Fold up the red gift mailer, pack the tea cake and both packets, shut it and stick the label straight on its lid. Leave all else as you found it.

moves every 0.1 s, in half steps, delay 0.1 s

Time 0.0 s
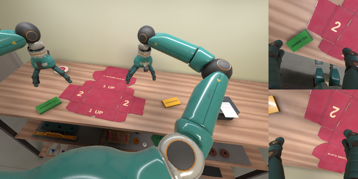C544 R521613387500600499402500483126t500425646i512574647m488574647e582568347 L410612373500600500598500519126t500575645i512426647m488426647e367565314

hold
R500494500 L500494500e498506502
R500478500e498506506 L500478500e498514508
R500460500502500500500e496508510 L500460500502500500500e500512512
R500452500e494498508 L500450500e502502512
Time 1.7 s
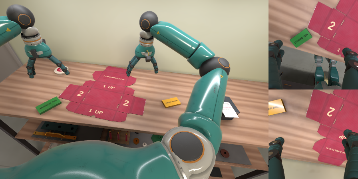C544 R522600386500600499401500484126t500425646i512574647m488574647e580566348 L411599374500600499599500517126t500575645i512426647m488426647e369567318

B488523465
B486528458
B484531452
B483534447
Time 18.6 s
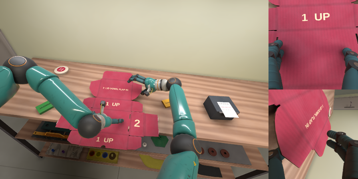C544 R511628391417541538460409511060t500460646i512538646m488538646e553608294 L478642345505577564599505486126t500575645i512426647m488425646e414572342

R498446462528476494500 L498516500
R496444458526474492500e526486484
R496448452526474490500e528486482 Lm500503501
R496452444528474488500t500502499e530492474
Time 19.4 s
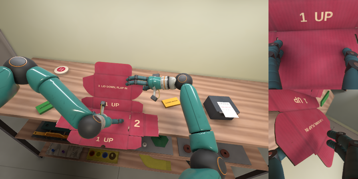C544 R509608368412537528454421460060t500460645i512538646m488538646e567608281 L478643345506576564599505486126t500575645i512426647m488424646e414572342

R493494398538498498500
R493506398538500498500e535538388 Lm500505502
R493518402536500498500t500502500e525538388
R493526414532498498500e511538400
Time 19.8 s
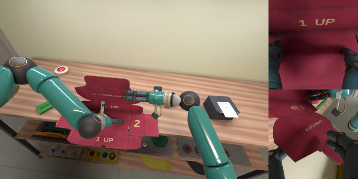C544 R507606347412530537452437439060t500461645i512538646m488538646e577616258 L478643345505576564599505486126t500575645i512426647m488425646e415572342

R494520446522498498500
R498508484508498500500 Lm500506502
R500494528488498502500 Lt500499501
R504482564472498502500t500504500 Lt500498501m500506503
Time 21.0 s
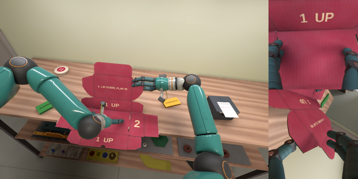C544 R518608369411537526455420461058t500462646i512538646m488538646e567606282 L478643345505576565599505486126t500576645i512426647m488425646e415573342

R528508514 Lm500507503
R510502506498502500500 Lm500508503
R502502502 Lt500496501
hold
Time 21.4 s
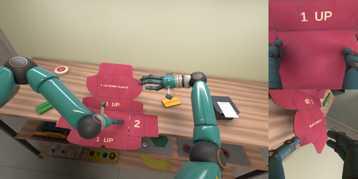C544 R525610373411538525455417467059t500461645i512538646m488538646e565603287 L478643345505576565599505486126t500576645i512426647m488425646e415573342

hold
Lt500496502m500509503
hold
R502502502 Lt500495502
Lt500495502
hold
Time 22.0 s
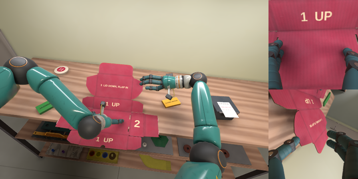C544 R526610373411538525455417467059t500461645i512538646m488538646e565603286 L478643345505576565599505486126t500576645i512426647m488425646e415573342

hold
R502536492490508492500t500501500i500499500m500499500e516506480 L498516504486498502500m500510504
R504572480478514486500t500509499i500493500m500493500e526514464 L498516506474498504500t500494503
R506584474474516484500t500503500i500497500m500497500 L498516508468498504500
R502580476474516482500t500508499i500493499m500493499 L498518508468498504500
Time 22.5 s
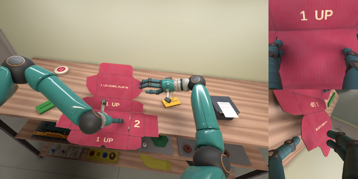C544 R526617371415545526449418476056t500463645i512536646m488536646e568604283 L478643345504581558599505485126t500576645i512426647m488425646e412572343

R486570478474516482500t500499500i500499500m500499500 L498520508468498504500m500510503
R466556482476516484500t500499500 L498520508468498504500m500511503
R452530486482512488500 L498520508468498504500t500494502
R448504484488508492500 L500522508470498504500m500511504
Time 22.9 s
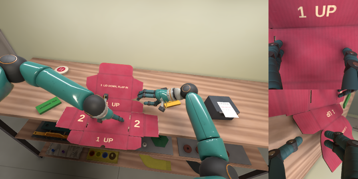C544 R523633366425560526437422498048t500467645i512532646m488532646e571607277 L478643346503593538599503484126t500576646i512426647m488425646e407572344

R460484474494504496500 L500522508472498504500t500493502m500511504
R474474462 L498522508476498504500
R472472464e520484478 L498522506484498504500m500513504
R458478474 L498522504492498504500m500513505
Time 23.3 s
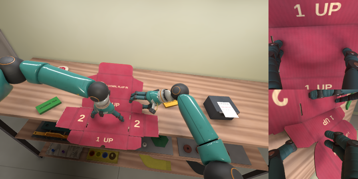C544 R514631360428565526434425505050t500465645i512533646m488533646e573606273 L478643347501598518599502484126t500575645i512426647m488424646e405574344

R446488492t500502500
R442502508 Lm500514505
R444518518t500502501 L496522502500498502500
R452530524 Lt500493503
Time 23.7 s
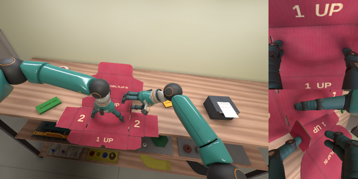C544 R504628356428565526434425504050t500465645i512533646m488533646e573605274 L478643347501599514599501484126t500575645i512426647m488424646e405575344

R470528520
R488518510t500501500 Lm500515505
R510496496 L498522502
R528480482
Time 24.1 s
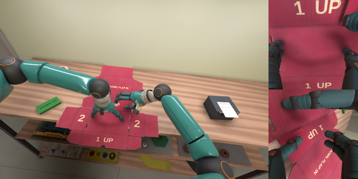C544 R497632360428565525434425504048t500467646i512533646m488533646e569608278 L478643347501599514599502484126t500576645i512426647m488425646e405575344

R552472480498502502500t500499500 Lm500515505
R570474482492504504500
R586474485482510510500e528472466 Lm500516505
R592476479472518516500t500499500 Lt500492503
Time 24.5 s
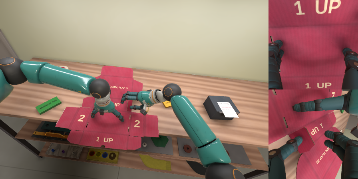C544 R507627355428564525435424507048t500467646i512533646m488533646e574605273 L478643347501599514599502484126t500576645i512426647m488425646e405575344

R580486459466524518500
R558500434462524520500
R539512418462526522500 Lm500517505
R529520410462526522500e535480404
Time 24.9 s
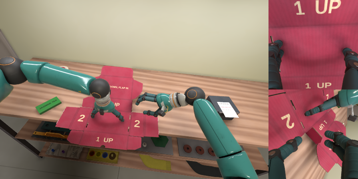C544 R523624346424561522448422535049t500466646i512533646m488533646e581601261 L478643347501599514599502484126t500576645i512426647m488425646e405575344

R521530406462526522500e529474404 Le502504500
R513540410462524522500e521472406
R505554422464522520500 Lm500518505
R498566436468520518500 Lt500491503
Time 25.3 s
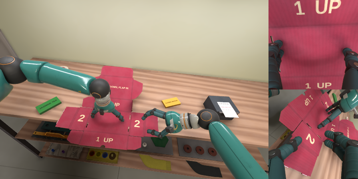C544 R528629326419554521470430564049t500466646i512533646m488533646e588596240 L478643347501599514599502484126t500576645i512426647m488425646e405574344

R490570460478514512500
R478568484488508506500
R456548498492504502500 Lm500518506
R436526504494502502500
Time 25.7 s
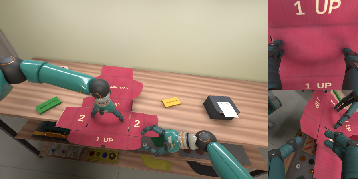C544 R525643317416550522484440578049t500466646i512533646m488533646e588598232 L478643347501599514599502484126t500576645i512426647m488425646e405574344

R424510507494502500500 Lm500519506
R422504507494502500500e496512528 Lt500491504
R436502506496502502500e496508526
R454502504498502502500 Lt500490504
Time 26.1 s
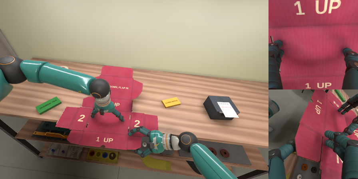C544 R510646317416551521486443581050t500466646i512533646m488535646e586603237 L478643347501599514599502484126t500576645i512426647m488425646e405574344

R474502502m500498500 Lm500519506
R492502502498500500500
Rm500497500 Lm500520506
hold
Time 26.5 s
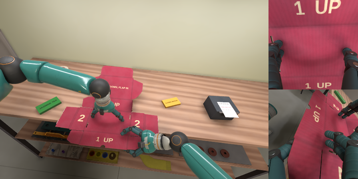C544 R504646317416550522487444582050t500466646i512533646m488535647e586604239 L478643347501599514599502484126t500575646i512426647m488425646e405574344

R500498502 Lt500490503
R500478502m500496500
R500454502m500497500
R502444508498502500500m500501500
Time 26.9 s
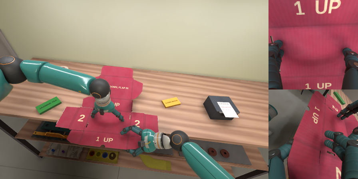C544 R503643317416550521487444582049t500466646i512533646m488532647e586603240 L478643347501599514599502484126t500576645i512426647m488425646e405574344

R504444518492504502500
R506450532488506504500 Lm500521506
R506456542486508504500t500503499
R506468552486508504500
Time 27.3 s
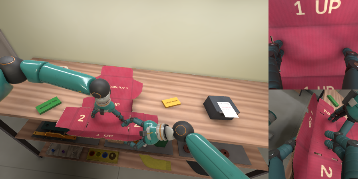C544 R504632321416550521491449585053t500462646i512533646m488533647e587598242 L478643347501599514599502484126t500576645i512426647m488425646e405574344

R508480558488508502500t500506499e492500546
R508492558488508502500t500508499
R506500550490506502500t500509499 Lm500522505
R506502530498502500500t500510499
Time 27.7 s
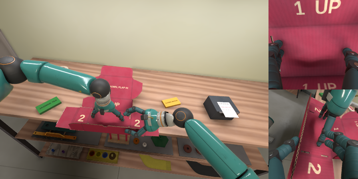C544 R505628332416551521496457590055t500461646i512533646m488533647e585598251 L478643347500599514599502485126t500576645i512426647m488425646e405574344

R506502510508496496500t500510498 Lt500489504
R506502490520484490500
R508502478528474486500t500508498 Lm500521506
R510502470534470484500t500506499
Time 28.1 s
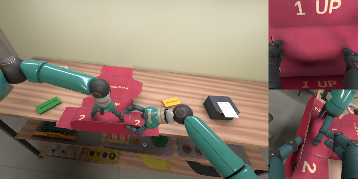C544 R506628332417552519488450586048t500468645i512533646m488533647e584599253 L478643347500599514599502485126t500576645i512426647m488426646e405574344

R512504466536468484500t500504500
R516510466536466482500t500502500
R518514470536464482500t500500501
R520516472534462482500t500498501e506492482 Lt500488504
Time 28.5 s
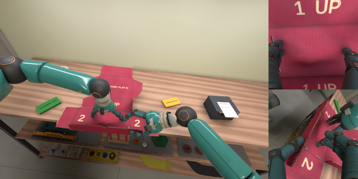C544 R508628325419558514463433564045t500471644i512533646m488533647e586598249 L478643347500599514599502485126t500576645i512426647m488426646e405574344

R520518476532464482500t500498501
R518512490528470484500t500498500
R512502508520476488500t500498500 Lm500522507
R498490530514484492500t500498500
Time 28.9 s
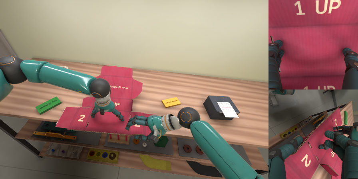C544 R512631321424564509442427536048t500468645i512533646m488533647e586597247 L478643347500599514599502485126t500576645i512426647m488426646e405574344

R480484542508488496500t500498500
R462486536506490496500
R446492522506490496500
R440504504506492496500
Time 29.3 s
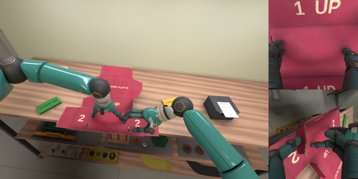C544 R507628327426567506437427526051t500465645i512533646m488533647e583600257 L478643347500599514599502485126t500575645i512426647m488426647e405574344

R442516492504496498500 Lm500522506
R452524486
R464526486t500501500
R486514496t500501500
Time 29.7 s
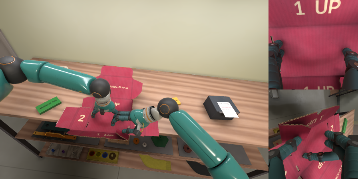C544 R496631325427568505435428522050t500465645i512533646m488533647e580603262 L478643347500599514599502485126t500575645i512426647m488426647e405574344

R506500508
R532484518e506482498 Lm500522505
R554472520
R572456512 Lt500488505
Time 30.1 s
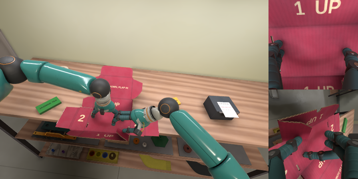C544 R499630327426568506435427522049t500467645i512533646m488533647e581603262 L478643347500599514599502485126t500575645i512426647m488426647e405574344

R576446505
R550462500
R518488500
Lt500489504
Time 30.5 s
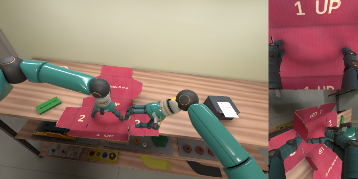C544 R511621328426567506435427522049t500466645i512533646m488533647e584596258 L478643347500599515599502485126t500575646i512426647m488426647e405574344

hold
hold
Lt500490503m500521506
R496498508t500494500i500506500m500506500 L496518500
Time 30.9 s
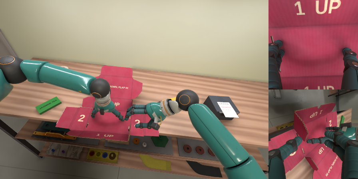C544 R511621328426567506435427522049t500466645i512533646m488533647e584596258 L478643347500599514599502485126t500575646i512426647m488427647e405574344

R486492526498496496500t500485500i500514500m500514500 L494506500496500500500
R476486540494492490500t500478500i500522500m500521500 L484494502492500500500
R464486546490488480500t500475500i500526500m500526500 L460490504494500498500t500493502m500517504
R458492544486486474500t500472500i500525500m500526500 L436490506t500499500m500509502
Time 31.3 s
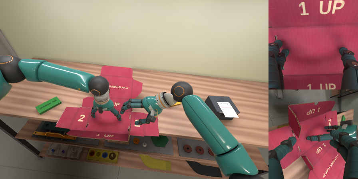C544 R507619333430571501431431522083t500449646i512549647m488549647e581597265 L476642348500599511599502485117t500567648i512426647m488440651e403573344

R448498540484484470500i500521500m500520500 L412494507t500507498m500499500
R442506534484482468500i500512499m500512499 L402498507t500509497m500486496
R440512528484482468500t500496499 L400500507498502500500m500483495
R440518522484482470500 L410498507498510500500m500485495
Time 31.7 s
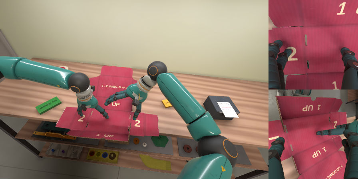C544 R496620341448584484415451518126t500426646i512573647m488573647e567592287 L457641349501599511599501485124t500573647i512426647m488438650e386572344

R446528516484482470500 L426496505496526502500
R452536512484482468500e418476559 L442496504494544502500m500496499e440488482
R462544508484482468500e424470547 L456496502492556502500
R470548504484482470500e426468541 L462496502492562500500
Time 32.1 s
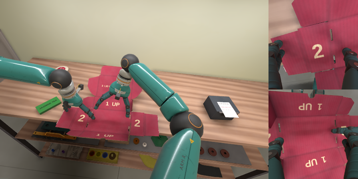C544 R486626344472590467404474510126t500424645i512574646m488574647e549588303 L442640350503600507592500462126t500575646i512426647m488426647e369570340

R478554498484484472500e430478534 L466496504494564498500
R486554496486486474500e438486524 L468494508496562494500
R492546496492490484500e458494516 L474494512500558486500
R498540498496494492500e476504508 L480496516504556478500
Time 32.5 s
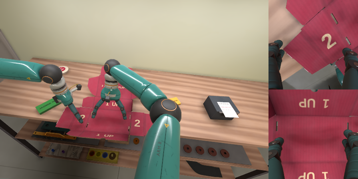C544 R482637343495589455400494501126t500424645i512574646m488574647e533583310 L435638351508600501566495425126t500575645i512426647m488426647e359569336

R500534498500498496500 L484494518506554474500
R500526500 L484494520508552472500
R500520500500500500500 L484496520508552470500
R500522500 L486498520506548468500
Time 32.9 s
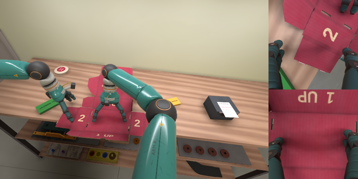C544 R482642343497589455400496499126t500424645i512574646m488575646e530584311 L432637354528596499530490405126t500575646i512426647m488426647e348570330

Rt500501501m500499501 L490502516502536462500
R500522500m500499501 L492506514498526456500
Rt500502501 L494506512496518452500
Rm500498500 L498508512496514450500
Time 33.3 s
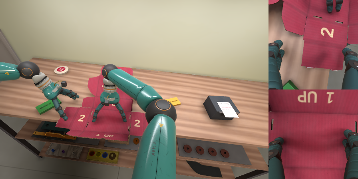C544 R482642343497589455400496499126t500424645i512574646m488575647e530584311 L430637357553584491502488401126t500575646i512426647m488426647e339573323

L498508512496514450500
L498508510496514452500e488538490
Rt500503501m500498501 L500508510496512458500
L502506508496510462500e498560494
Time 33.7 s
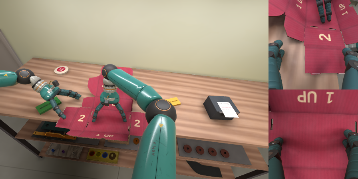C544 R482642343497589455400496499126t500423645i512574646m488574646e530584311 L430638358578560483488487402126t500575646i512426647m488426647e334580319

Rt500504501m500498502 L502504508496510464500e498592486
L500508508496508468500e504620478
Rm500497502 L498510508496508468500e514632472
Rt500504502 L496504510498504476500e518602476
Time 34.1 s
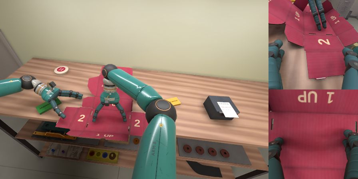C544 R482642343497589455400496499126t500424645i512574646m488575646e530584311 L430639359589539476478489403126t500575646i512426647m488426647e335599316

L496504506498502488500
hold
Rm500497501
Rt500505502m500496501
hold
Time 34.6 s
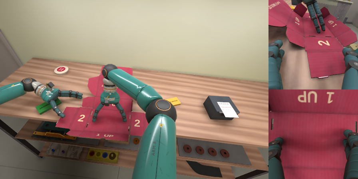C544 R482642343497589455400496499126t500424645i512574646m488575646e530584311 L430639360591531474476490404126t500575646i512426647m488426647e337612313

hold
L502502504
hold
Rt500506502m500495502
hold
Rt500506503
hold
Rt500507503m500494503 Lt500505498i500495498m500495498
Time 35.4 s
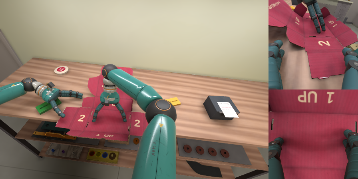C544 R482642343497589455400496499126t500424645i512574646m488575646e530584311 L430639360591531474476490404126t500575646i512426647m488426647e337612313

Lt500514492i500486493m500486493
Lt500522484i500477486m500477486
Lt500522482i500477484m500477484
Li500484488m500484488
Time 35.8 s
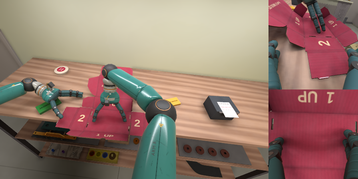C544 R482642343497589455400497499126t500424645i512574646m488575646e530584311 L430639360591531474476490404126t500587639i512414641m488414641e337612313

hold
Rm500493502
hold
L504502502m500499499
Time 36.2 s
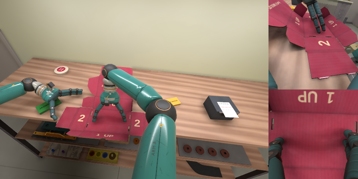C544 R482642343497589455400496499126t500424645i512574646m488575646e530584311 L430639360591531474476490404126t500602626i512398629m488398629e337612313

Rt500508503m500493503 L524506498500504500500e520524506
L546510494500510500500e542546512
Rm500492503 L556508494500512500500e552546518
L558506494500512500500
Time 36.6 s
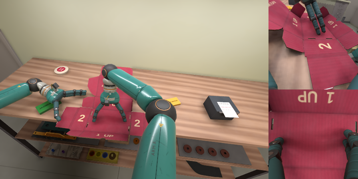C544 R482642343497589455400497499126t500424645i512574646m488575646e530584311 L436640359590531469471490405126t500602626i512398629m488398629e341617314

L558502496500512500500
L558502496500514500500
Rm500491503 L544502490502514500500
L528502482502512500500
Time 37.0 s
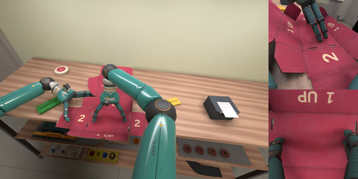C544 R482642343497589455400497499126t500424645i512574646m488575646e530584311 L449640357587530461462491408126t500602626i512398629m488398629e352622320

Rt500509502 L506502474504512498500
L492502466506512496500
Rt500509503m500491504 L486502462508512496500
Rm500490504 L488506460510510496500
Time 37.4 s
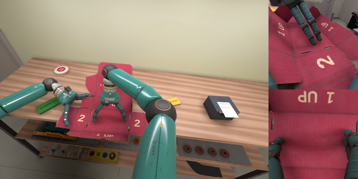C544 R482642343497589455400496499126t500424644i512574646m488575646e530584311 L450640351584531455454496411126t500602626i512397628m488398629e354622321

L490516458510508494500e486528470
L496516464510502492500e488538464
Rt500510504m500489504 L502512474508494492500e486536462
L510510478508486494500e486534460
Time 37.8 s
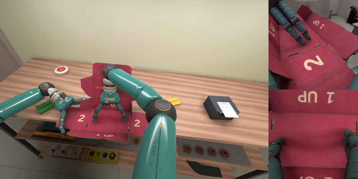C544 R482642343497589455400496499126t500424645i512574646m488575646e530584311 L448642343583531455451505413126t500602626i512396627m488398629e351627315

L518508482506478498500e482528458
L522504486502472500500i500503503
Rm500489504 L526500488500470500500i500504503
L528496490498470500500i500505504
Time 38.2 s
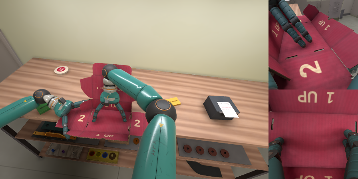C544 R482642343497589455400496499126t500424645i512574646m488575646e530584311 L452643341590531471467509406126t500602625i512394626m488398629e347632307

Rt500511504m500488504 L532492492494468500500i500506504
L530490494494470500500i500505504
L524486500494478500500
L516482508494488500500
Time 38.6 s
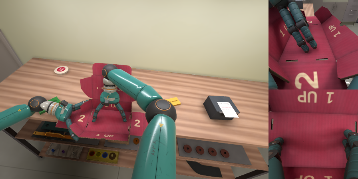C544 R482642343497589455400496499126t500424645i512574646m488575647e530584311 L457642341595531491489505401126t500602625i512398628m488398629e343633302

L510480516496494500500
Rt500512504 L506480520498498500500
L504484518498500500500i500503502
L502490512
